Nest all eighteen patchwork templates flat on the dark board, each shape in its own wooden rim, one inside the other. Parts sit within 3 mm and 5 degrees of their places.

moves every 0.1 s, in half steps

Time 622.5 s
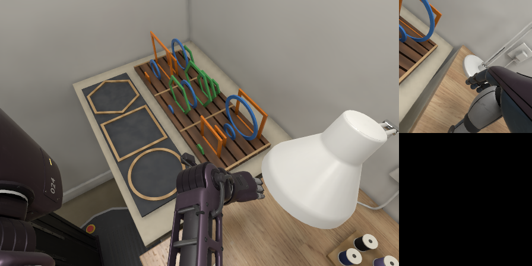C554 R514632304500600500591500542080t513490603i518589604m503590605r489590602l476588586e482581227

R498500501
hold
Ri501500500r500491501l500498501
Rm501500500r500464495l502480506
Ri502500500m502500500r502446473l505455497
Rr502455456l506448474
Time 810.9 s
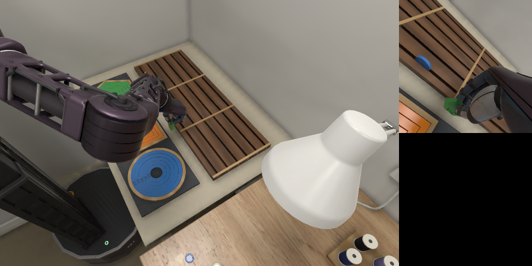C554 R468652376481598489583521551002t513531604i520546605m506546606r491535548l482534544e460571307

R407498580486500520500
R405502579486500520500
R405502579488500519500e529514614
R405504579488500519500e521514618
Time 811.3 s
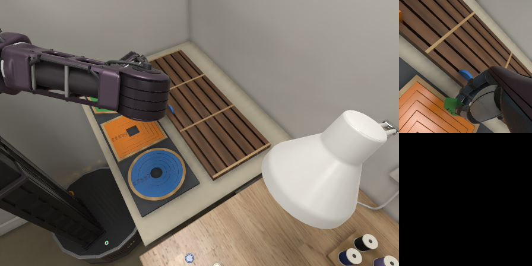C554 R451652389470594482580535549002t513531604i520546605m506546606r492536547l482535543e467573329

R405506579488500521500e511516620
R406508577488500521500e499522618
R406508577488500521500e491518617
R406510577489500522500e481510621
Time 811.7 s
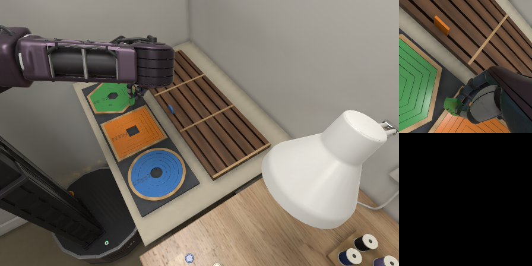C554 R432653405457586474574550545002t513531604i520546605m506546606r492536547l482535543e468577353

R406514577490500520500e471512619
R407516578488500519500e462524610
R415520570489500517500e458532591
R434524554492500516500e465530563
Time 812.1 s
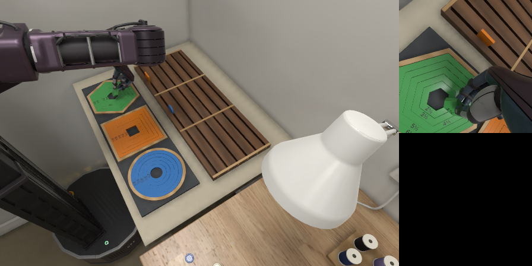C554 R412657421445577466566564540002t513531604i520546605m506546606r492536547l482535543e461581375

R458522531496500509500
R480512514
hold
R498500499500500500500
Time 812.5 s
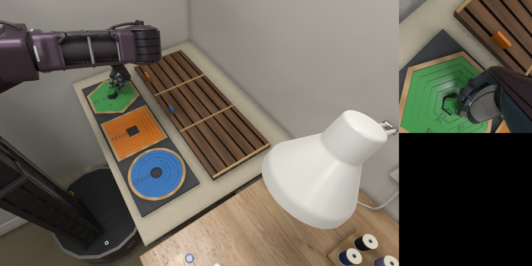C554 R409659424443574465564567539002t513531604i520546605m506546606r492536547l482535543e458584381

R498500499
hold
hold
R496506500498492499500
R494514500496486499500
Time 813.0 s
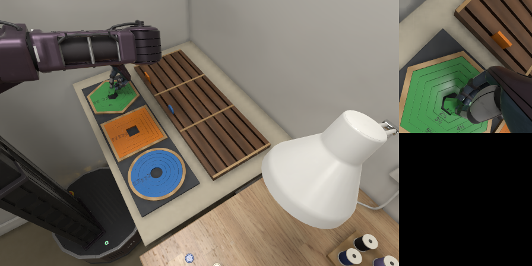C554 R409660424443574464563567539002t513531604i520546605m506546606r492536547l482535543e458584381

R494520500
R496520500t500509497i499496499m499495498
R494514498t500503499i500499499m500498499
R493506497501500498500t500499500i500501500m500501500
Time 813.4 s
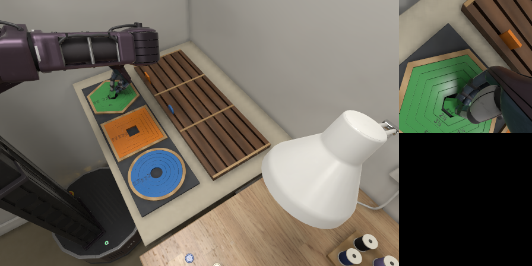C554 R408664424445574460561567541002t513531604i520546605m506546606r492536547l482535543e456587382

R491502496505500493500t500497500i500503500m500503500
R494504498507500488500t500495500i500505500m500505500
R498504499514498480500t500494500i500506500m500508499r500500503l500500502
R501504503519498473500t500497500i500504500m500505499r500499503l500499503
